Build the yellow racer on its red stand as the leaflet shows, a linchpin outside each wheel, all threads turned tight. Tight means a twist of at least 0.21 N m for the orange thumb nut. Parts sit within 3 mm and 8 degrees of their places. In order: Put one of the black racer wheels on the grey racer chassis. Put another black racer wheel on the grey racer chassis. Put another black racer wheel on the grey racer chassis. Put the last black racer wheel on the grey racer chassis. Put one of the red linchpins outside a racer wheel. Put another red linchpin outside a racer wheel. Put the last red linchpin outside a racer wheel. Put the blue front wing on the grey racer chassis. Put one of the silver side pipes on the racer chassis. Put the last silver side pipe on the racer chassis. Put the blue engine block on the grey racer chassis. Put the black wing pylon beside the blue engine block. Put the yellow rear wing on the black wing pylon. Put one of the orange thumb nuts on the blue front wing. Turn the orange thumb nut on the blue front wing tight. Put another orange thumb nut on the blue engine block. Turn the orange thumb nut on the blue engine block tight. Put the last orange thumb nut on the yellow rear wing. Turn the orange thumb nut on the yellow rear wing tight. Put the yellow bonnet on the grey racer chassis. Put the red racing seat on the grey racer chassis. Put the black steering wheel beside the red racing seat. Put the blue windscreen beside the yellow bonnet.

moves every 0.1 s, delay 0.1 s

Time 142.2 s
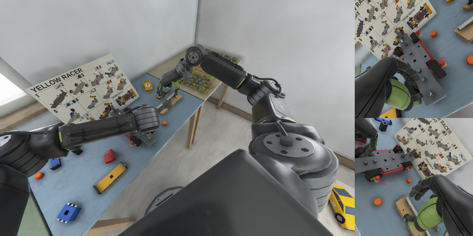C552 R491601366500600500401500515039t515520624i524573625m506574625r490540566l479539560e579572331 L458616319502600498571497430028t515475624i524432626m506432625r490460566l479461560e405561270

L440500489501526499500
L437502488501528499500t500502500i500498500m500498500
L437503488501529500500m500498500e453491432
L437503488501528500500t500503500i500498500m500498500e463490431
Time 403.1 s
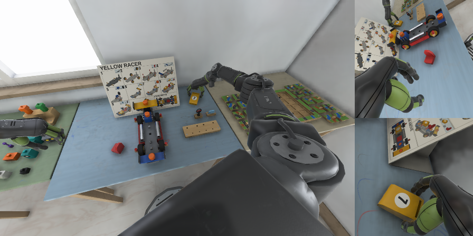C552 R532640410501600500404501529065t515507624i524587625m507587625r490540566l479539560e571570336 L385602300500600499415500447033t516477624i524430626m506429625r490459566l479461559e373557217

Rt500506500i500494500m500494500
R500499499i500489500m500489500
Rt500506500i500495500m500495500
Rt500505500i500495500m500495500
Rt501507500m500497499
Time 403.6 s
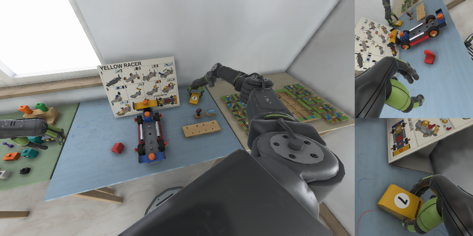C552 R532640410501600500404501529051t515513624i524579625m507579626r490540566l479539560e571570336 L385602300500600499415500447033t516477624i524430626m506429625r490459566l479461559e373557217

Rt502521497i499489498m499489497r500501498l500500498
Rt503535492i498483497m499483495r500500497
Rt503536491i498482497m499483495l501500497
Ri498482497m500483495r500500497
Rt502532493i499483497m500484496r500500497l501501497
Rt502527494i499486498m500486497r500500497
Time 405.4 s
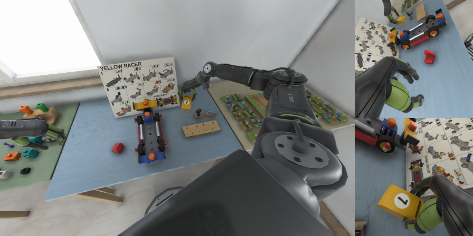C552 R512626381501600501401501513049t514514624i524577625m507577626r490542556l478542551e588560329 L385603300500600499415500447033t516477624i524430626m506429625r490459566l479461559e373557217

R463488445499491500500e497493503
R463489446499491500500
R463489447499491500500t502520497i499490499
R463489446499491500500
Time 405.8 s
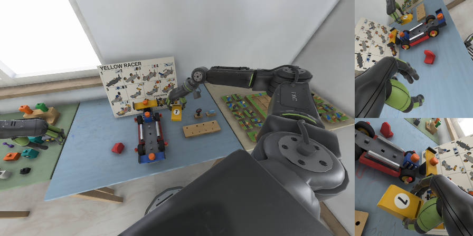C552 R495621358502600500400502500049t514514624i524577625m507577626r490542556l478542551e586558331 L385602300500600499415500447033t516477624i524430626m506429625r490459566l479461559e373557217

R464488447499491501500
R466489448500491500500e475497513
R467491450500492500500
R469494454499492500500t501519498i499491499m499491498
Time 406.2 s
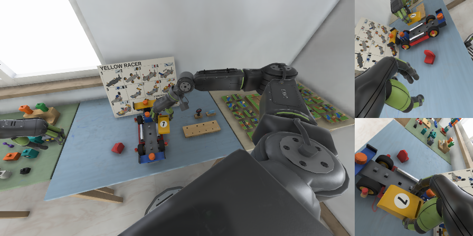C552 R479617336502600501401502487049t515514624i524577625m507577626r490542556l478542551e575558336 L385602300500600500415500447033t516477624i524430626m506429625r490459566l479461559e373557217

R472497458499493500500
R480506469500495500500
R490516483500497500500t501518497
R497513493
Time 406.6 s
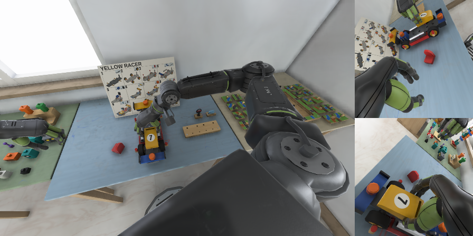C552 R468618320502600501403502478049t515514625i524578626m506577626r490542556l478542551e565561340 L385603300500600500415500447033t516477624i524430626m506429625r490459566l479461559e373557217

R500504498t501517497m500492498
R501499499500500501500
Rt501519497m500491498
R501499500
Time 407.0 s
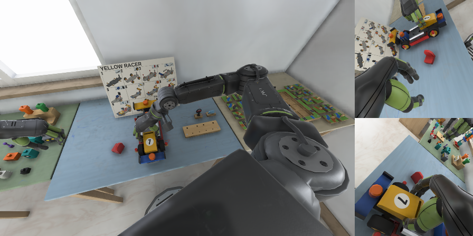C552 R468621319502600500403502477049t515514624i524578626m506577626r490542556l478542551e564562340 L385602300500600500415500447033t516477624i524430626m506429625r490459566l479461559e373557217

R501502501498499501500
R501504502496499502500
R501506502
R501506501
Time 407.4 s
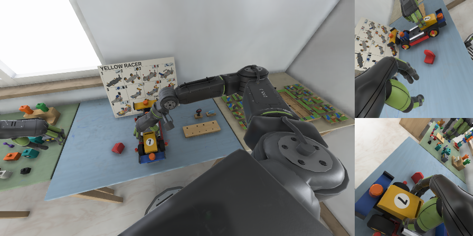C552 R468623320500600497403499476049t515514624i524578626m506577626r490542556l478542551e565563339 L385603300500600500415500447033t516477624i524430626m506429625r490459566l479461559e373557217

R501506500
R501506499e499501500
R501504499e499498501
Re500498501
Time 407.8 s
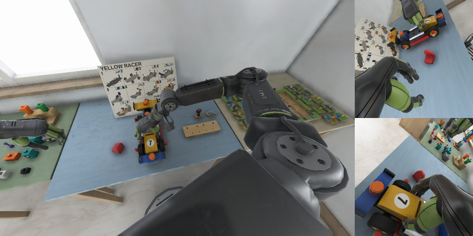C552 R468626320500600497403499476049t515514624i524578626m506577626r490542556l478542551e565564339 L385603300500600500415500447033t516477624i524430626m506429625r490459566l479461559e373557217

hold
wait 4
R501499500
hold
hold
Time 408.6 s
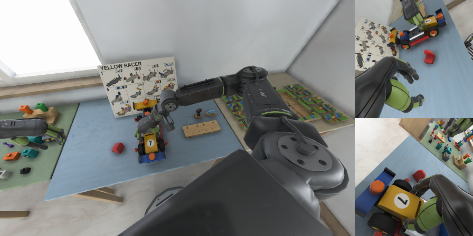C552 R468626320500600497403499476050t515513624i524578626m506578626r490542556l478542551e565563340 L385602300500600500415500447033t516477624i524430626m506429625r490459566l479461559e373557217

R501500500t500511499i500495499m500495499
Rt500501500i500499500m500499500
Rt500498500i500502500m500502500
Rt500496500i500504500m500504500
Rt500495500i500506500m500506500r500499502l500499501
R501499499t500497500r500499504l501498503
Rt500499500i500502500l501498505
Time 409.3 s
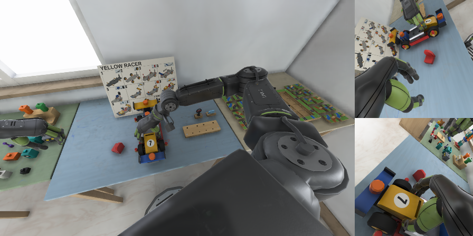C552 R468626320500600497403499476060t515509624i524583626m507583626r490542557l478541552e565563339 L385602300500600500415500447033t516477624i524430626m506429625r490459566l479461559e373557217

Rt500501500r500499506l500500504
Rl500500502
Rr500499505l500500502
Rr500500502
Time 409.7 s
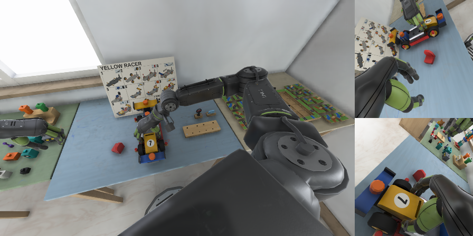C552 R468626320500600497403499476061t515509624i524584626m507585626r490540564l478540556e565563340 L385602300500600500415500447033t516477624i524430626m506429625r490459566l479461559e373557217

Rr500500502l500500502
hold
R501493499
R501481499l501500501
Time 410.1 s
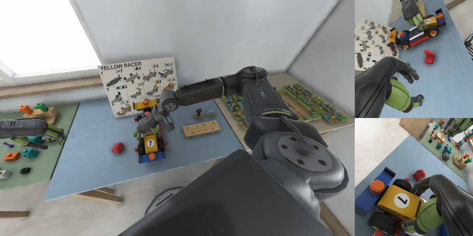C552 R468625320500600497403499476060t515509624i524584626m507585626r490540566l478540559e565563339 L385602300500600500415500447033t516477624i524430626m506429625r490459566l479461559e373557217

R505471505500504500500
R513467518500513500500
R521468531500522500500l500499501
R527473541501530500500
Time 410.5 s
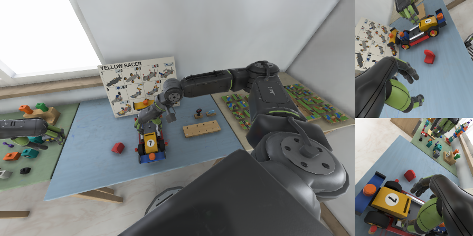C552 R473611328499600497400499495060t515509624i524584626m507585626r490540566l479539559e573557337 L385602300500600500415500447033t516477624i524430626m506429625r490459566l479461559e373557217

R531478547501534499500
R532480550500536499500
R531482550501536499500e521490489
R530484547501534499500
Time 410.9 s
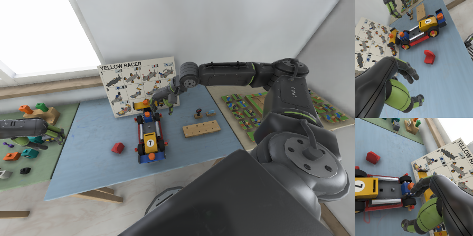C552 R487603350499600499412499548060t515509624i524584626m507585626r490540566l478539560e586553331 L385602300500600500415500447033t516477624i524430626m506429625r490459566l479461559e373557217

R526490540501528499500
R518502529501520499500
R510507516501512499500
R505504506500505499500
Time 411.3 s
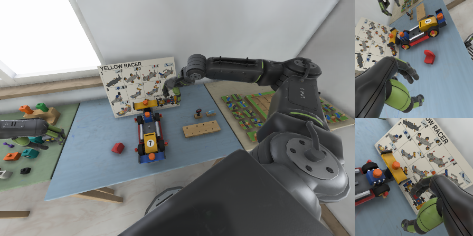C552 R495602363499600500432499574060t515509624i524584626m507585626r490540566l478539560e588553330 L385602300500600499415500447033t516477624i524430626m506429625r490459566l479461559e373557217

hold
R500499499
R500499499501500500500
hold
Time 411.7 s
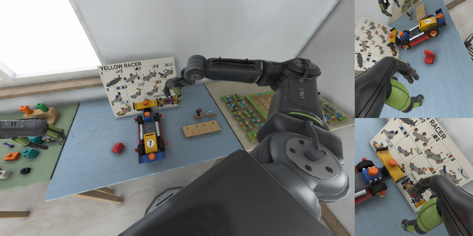C552 R496602364500600500433500574060t515509624i524584626m507585626r490540566l478539560e588553330 L385602300500600500415500447033t516477624i524430626m506429625r490459566l479461559e373557217

hold
B498501497
B491506485
B482514468
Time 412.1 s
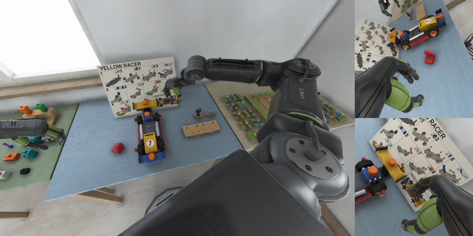C552 R496603363500600500433500574060t515509624i524584626m507585626r490540566l478539560e589553328 L385603300500600499415500447033t516477624i524430626m506429625r490459566l479461559e373557215

B474521453
B468525443
B465528438
B466528438
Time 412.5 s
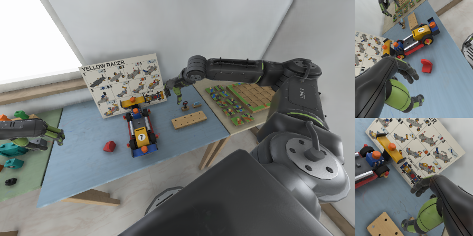C552 R496602363500600501433499574060t515509624i524584626m507585626r490540566l478539560e588553330 L385602300500600500415500447033t516477624i524430626m506429625r490459566l479461559e372557216

B470524444
B476519455
B484512471
B493505488
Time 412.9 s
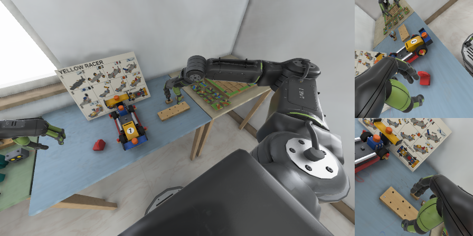C551 R496602364500600501433499574060t515509624i524584626m507585626r490540566l478539560e588553331 L385602301500600500415500447033t516477624i524430626m506429625r490459566l479461559e373557219

hold
hold
hold
hold
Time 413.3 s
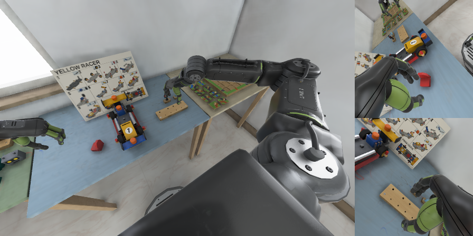C552 R496603364500600500433500574060t515509624i524584626m507585626r490540566l478539560e588553329 L385603300500600499415500447033t516477624i524430626m506429625r490459566l479461559e373557217

hold
hold
hold
hold
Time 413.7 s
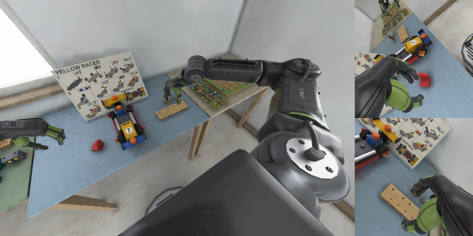C552 R496602364500600501433499574060t515509624i524584626m507585626r490540566l478539560e588553330 L385602300500600500415500447033t516477624i524430626m506429625r490459566l479461559e373557217

hold
L512507510500510500500t500499500i500501500m500501500
L523516523500520500500t500493499i499504499m500503499r500500499l500500499
L532523534499528500500t499496500i500504500m500504500r500501500l501500500
